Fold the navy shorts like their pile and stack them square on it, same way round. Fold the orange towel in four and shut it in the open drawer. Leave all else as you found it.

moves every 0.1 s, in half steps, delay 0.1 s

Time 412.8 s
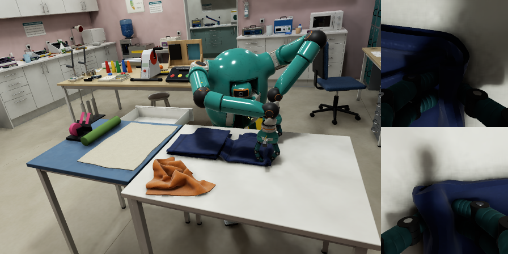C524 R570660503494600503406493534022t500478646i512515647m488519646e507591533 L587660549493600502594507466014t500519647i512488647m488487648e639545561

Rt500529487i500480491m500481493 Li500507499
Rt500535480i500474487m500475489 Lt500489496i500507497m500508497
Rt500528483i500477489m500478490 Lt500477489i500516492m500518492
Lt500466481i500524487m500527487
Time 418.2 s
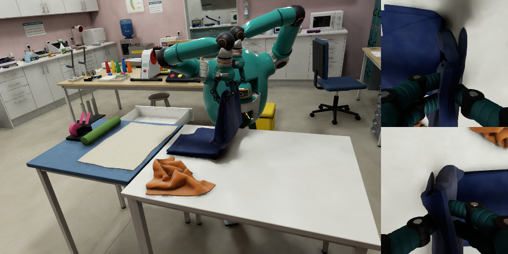C524 R525587510490599504407489536004t500490643i512509645m488512645e469545548 L542587556490599504593511464004t500514645i512493646m488492645e618517578

hold
R500500500
hold
hold
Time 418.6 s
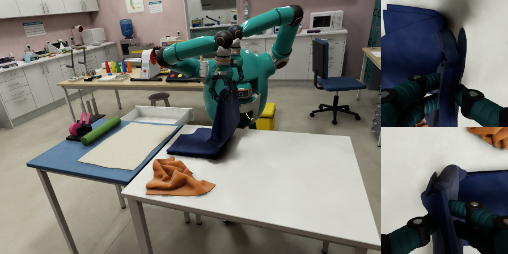C524 R524586510490599504407489536004t500490643i512509645m488512645e469545549 L542586556490599504593511464004t500514645i512493646m488492645e617517578

hold
B494498499
B481494497
B467490496
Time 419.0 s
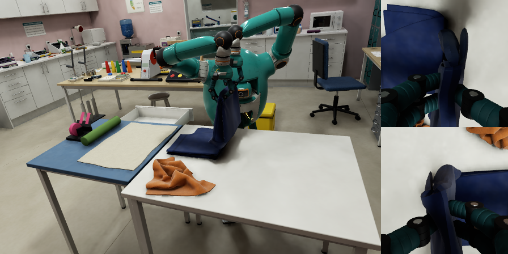C524 R523587512490599504408489536004t500490643i512509645m488512645e467545552 L540587557490599504593511464004t500514645i512493646m488492645e616517581

B456486494
B449483493
B445482492
L501500498 B446483493
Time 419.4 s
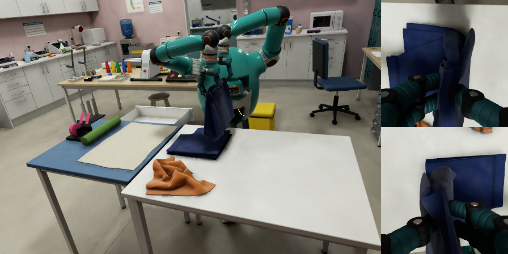C524 R509586534490599504408489538004t500490643i512509645m488512645e455545574 L528586579490599504592511462004t500514645i512493646m488492645e604517600

B452484493
B461487494
B474491496
B488496499
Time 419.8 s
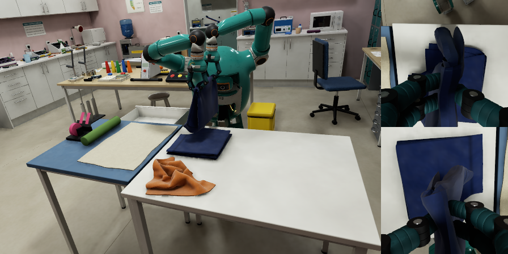C524 R498586553490599504409490540004t500490643i512509645m488512645e445545593 L518586598490599504591510460004t500514645i512493646m488492645e595517616

hold
hold
hold
hold
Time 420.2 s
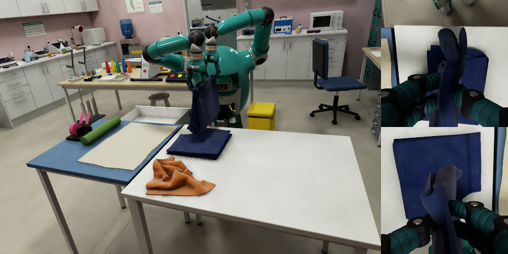C524 R499587552490599504409489540004t500490643i512509645m488512645e445545593 L519586597490599504591511461004t500514645i512493646m488492645e595517617

hold
hold
hold
hold
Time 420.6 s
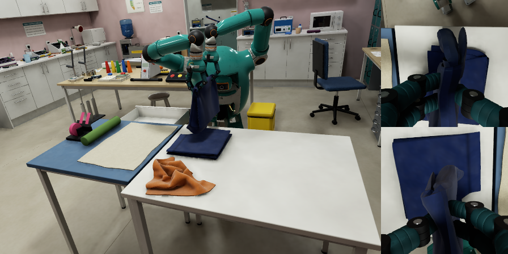C524 R499586552490599504409489540004t500490643i512509645m488512645e445545593 L518586597490599504591511461004t500514645i512493646m488492645e595517617

hold
hold
hold
hold
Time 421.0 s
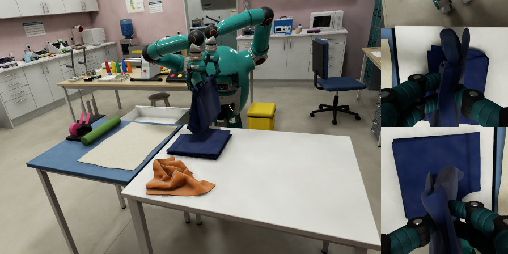C524 R498586553490599504409489540004t500490643i512509645m488512645e445545593 L518586597490599504591511460004t500514645i512493646m488492645e595517617

hold
hold
hold
hold
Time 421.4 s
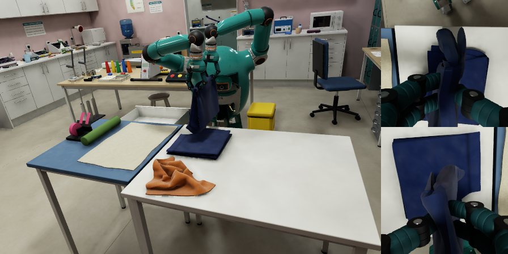C524 R498586553490599504409489540004t500490643i512509645m488512645e445545593 L518586597490599504591511460004t500514645i512493646m488492645e595517617

hold
hold
hold
hold
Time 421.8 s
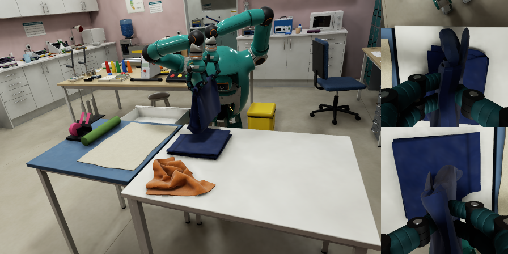C524 R498586553490599504409489540004t500490643i512509645m488512645e445545593 L518586597490599504591511460004t500514645i512493646m488492645e595517617

hold
hold
hold
hold
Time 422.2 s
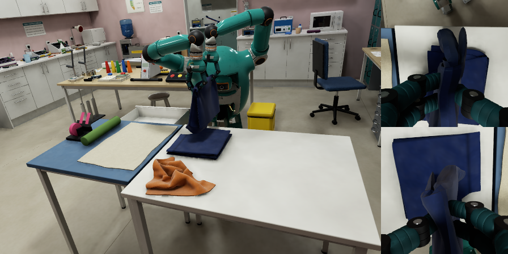C524 R498586553490599504409489540004t500490643i512509645m488512645e445545593 L518586597490599504591511460004t500514645i512493646m488492645e595517617

hold
hold
hold
hold
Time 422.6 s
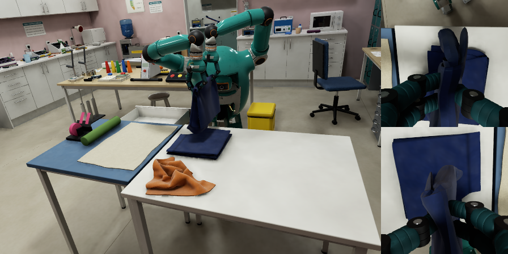C524 R498586553490599504409489540004t500490643i512509645m488512645e445545593 L518586597490599504591511460004t500514645i512493646m488492645e595517617

hold
hold
hold
hold
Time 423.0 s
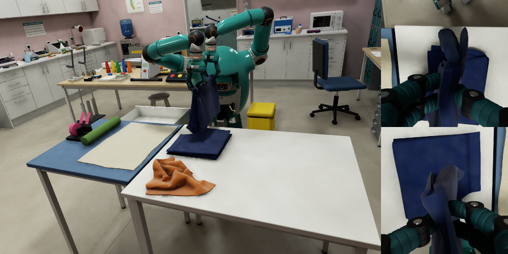C524 R498586553490599504409489540004t500490643i512509645m488512645e445545593 L518586597490599504591511460004t500514645i512493646m488492645e595517617

hold
hold
hold
hold
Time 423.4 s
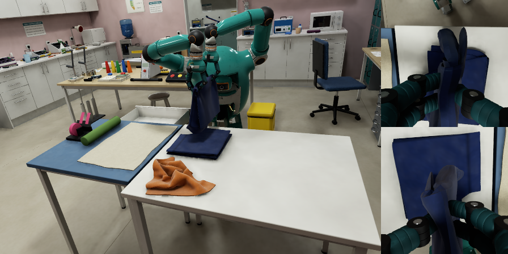C524 R498586553490599504409489540004t500490643i512509645m488512645e445545593 L518586597490599504591511460004t500514645i512493646m488492645e595517617

hold
hold
hold
hold
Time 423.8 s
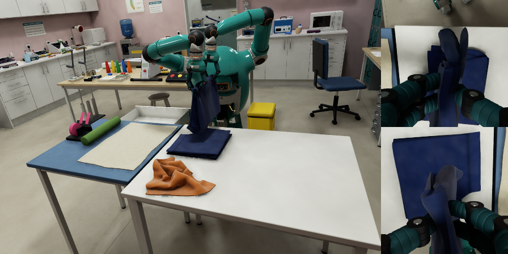C524 R498586553490599504409489540004t500490643i512509645m488512645e445545593 L518586597490599504591511460004t500514645i512493646m488492645e595517617

hold
hold
R491500500 L491500500
R482500501e488492512 L482500501
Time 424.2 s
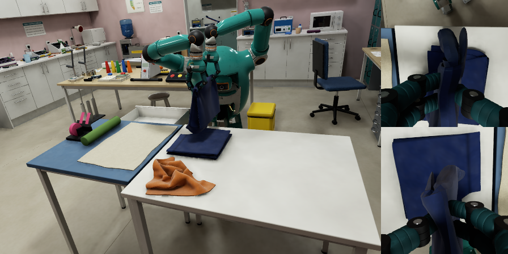C524 R498586553490599504409489540004t500490643i512509645m488512645e445545594 L517586597490599504591511461004t500514645i512493646m488492645e594517617

R471500501501500503500e487486516 L471500503501500503500
R465500500e482492516 L464500502
R461500500501498503500 L460500502501498503500
R456506501 L458506501
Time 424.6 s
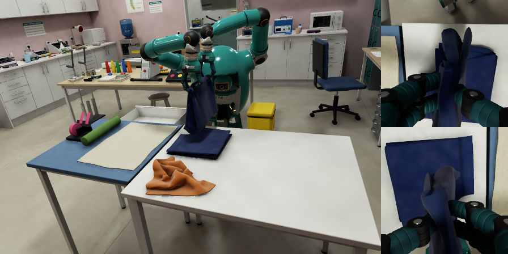C524 R491587553488599505409487539004t500490643i512509645m488512645e441544597 L510587597489599505591512461004t500514645i512493646m488492645e588518616

R455500498501498503500 L454502500501500503500
R456500501 L454502500501500503500
R456500501501500503500 L455502502500498504500
R456500501501498503500 L455502502
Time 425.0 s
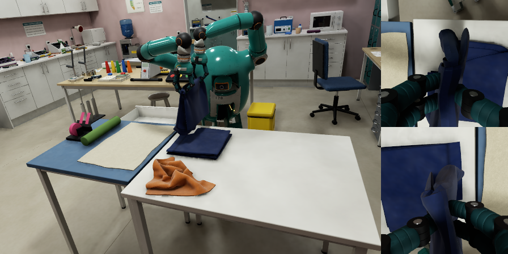C524 R481587553487599505409486538004t500490643i512509645m488512645e435545600 L500587597487599506591514462004t500514645i512493646m488492645e579521616

R456502501501498503500 L455500502501500503500
R456502501501500503500 L455502502501500503500
R457502499501500503500 L456502501501498503500
R457502499501498503500 L456502501501498503500
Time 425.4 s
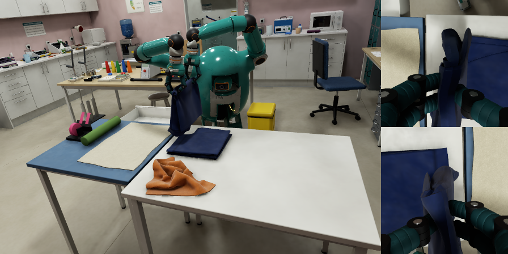C524 R471588553485599506409484537004t500490643i512509645m488512645e431547603 L490588597485599507591516463004t500514645i512493646m488492645e570524616

R456500501501498503500 L456502501501500503500
R456500501501500503500 L455502502500500504500
R456502501503500503500 L455502502
R457502499503498503500 L456502501501498503500
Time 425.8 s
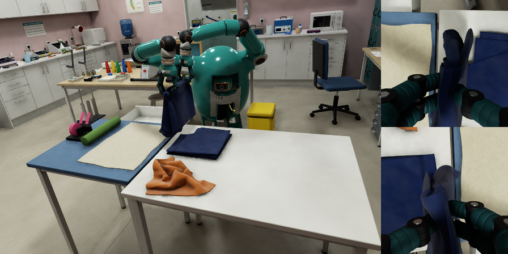C524 R461588553483598507409481537004t500490643i512509645m488512645e427548607 L480588598483598507591519463004t500513645i512493646m488492645e561529617

R459502500501498503500 L458502501501498503500
R463500499e490498513 L462502501501498503500
R470500500501500503500e493496512 L471500503501500503500
R478500499 L480500502
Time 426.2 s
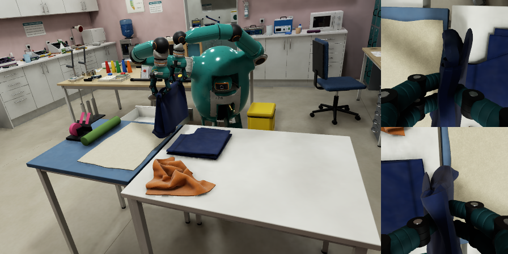C524 R453589553481598508409480536004t500490643i512509645m488512645e425548609 L472589598481598508591520464004t500513645i512493646m488492645e553534619

L491500500
hold
R500498500 L500500500
hold
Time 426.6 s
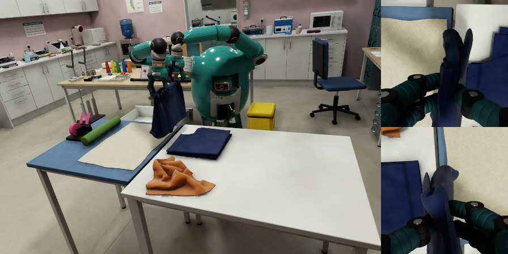C524 R452589552481598508409479536004t500490643i512509645m488512645e424548610 L470589598481598508591521464004t500513645i512493646m488492645e551535620

hold
hold
hold
R503508499 L504508500
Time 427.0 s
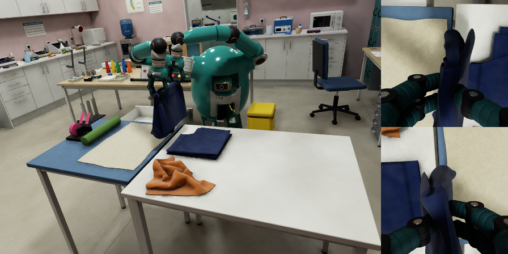C524 R451589552481598508409479536004t500490643i512509645m488512645e424548610 L470589598481598508591521464004t500513645i512493646m488492645e551535620

R506518496 L508518497
R511528494 L513526495
R516536494499498502500 L516532494499498502500
R519538491 L520536494501498503500
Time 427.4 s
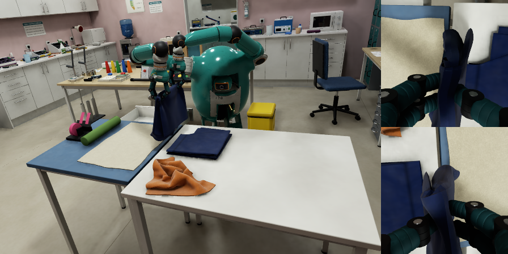C524 R454595551480598508409479535004t500490643i512509645m488512645e424550609 L472595597480598507591521465004t500513645i512493646m488492645e555535617

R524538491500500504500 L526538491502500505500
R526536490502500505500 L528538490502500505500
R529534489504500506500 L531534489502500505500
R532532488504500506500 L532532488504500506500
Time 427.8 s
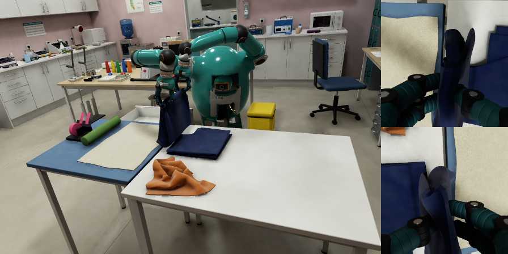C524 R459603549476597509410475535004t500490643i512509645m488513645e428552604 L478603595477597509590525465004t500513644i512493646m488492645e563535612

R532532486503500508500 L532532486503500508500
R535534485503500508500 L534532486501500507500
R537532485502500505500 L536532487502500505500
R537530485502500505500e535504469 L537530485504500506500
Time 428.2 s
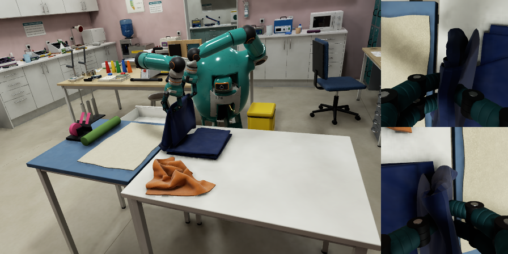C524 R467610546471595511411469534004t500490643i512509645m488513645e435554597 L486610592472595511589530466004t500513644i512493646m488492645e572536606

R535530485503500508500 L537530485504500506500
R537530485503500508500 L539530486501500507500
R537530485502500505500 L539532486501500507500
R537530485502500505500 L538532484504500506500
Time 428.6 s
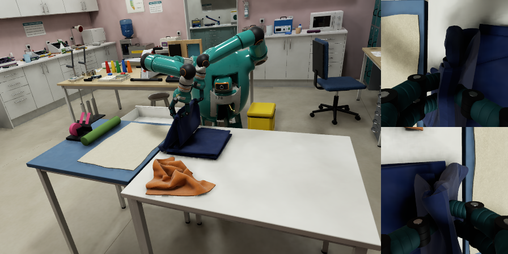C524 R475617543466593513413464534004t500490642i512509645m488513645e443556590 L494617589466593512587536466004t500513644i512493646m488492645e582539602

R537532485502500505500 L535530485504500506500
R537532485504500506500 L537532485502500505500
R534532486502500505500 L537532485502500505500
R534532486500500504500m500478489 L534532486502500505500
